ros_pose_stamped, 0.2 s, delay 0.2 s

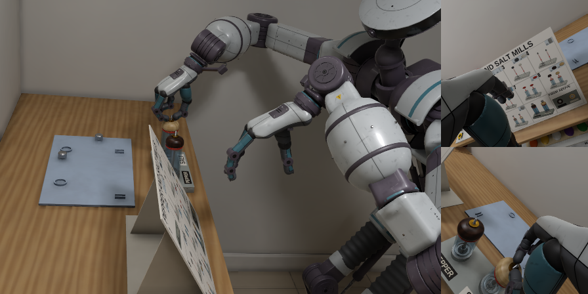R 645 -297 151, 1 0 -100, 98 21 0, 4, tips 24 40 133, 27 73 135, 9 55 81. L 563 211 252, 0 0 -100, -100 0 0, 119, tips 22 14 152, 30 -130 154, 6 -130 154. Base. Camera 1065 1231 809, -33 -85 -42, -94 30 13
right_pose: {position: {x: 0.6447, y: -0.2973, z: 0.1513}, orientation: {x: 0.629, y: 0.778, z: 0.000, w: 0.003}}
right_gripper: {position: 0.0041}
right_thumb: {thumb_x: 0.0244, thumb_y: 0.0398, thumb_z: 0.1334}
right_index: {index_x: 0.0272, index_y: 0.0733, index_z: 0.1354}
right_middle: {middle_x: 0.0087, middle_y: 0.0552, middle_z: 0.0809}
left_pose: {position: {x: 0.5628, y: 0.2107, z: 0.2516}, orientation: {x: 0.707, y: -0.707, z: 0.000, w: 0.000}}
left_gripper: {position: 0.1190}
left_thumb: {thumb_x: 0.0215, thumb_y: 0.0136, thumb_z: 0.1519}
left_index: {index_x: 0.0299, index_y: -0.1296, index_z: 0.1536}
left_middle: {middle_x: 0.0058, middle_y: -0.1301, middle_z: 0.1545}
base: {forward: 0.0000, left: 0.0000, turn_left: 0.000}

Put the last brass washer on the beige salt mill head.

right_pose: {position: {x: 0.6448, y: -0.2973, z: 0.1511}, orientation: {x: 0.629, y: 0.777, z: 0.000, w: 0.003}}
right_gripper: {position: 0.0053}
right_thumb: {thumb_x: 0.0243, thumb_y: 0.0388, thumb_z: 0.1334}
right_index: {index_x: 0.0272, index_y: 0.0743, index_z: 0.1354}
right_middle: {middle_x: 0.0087, middle_y: 0.0547, middle_z: 0.0815}
left_pose: {position: {x: 0.5628, y: 0.2107, z: 0.2515}, orientation: {x: 0.707, y: -0.707, z: 0.000, w: 0.000}}
base: {forward: 0.0001, left: 0.0001, turn_left: 0.000}
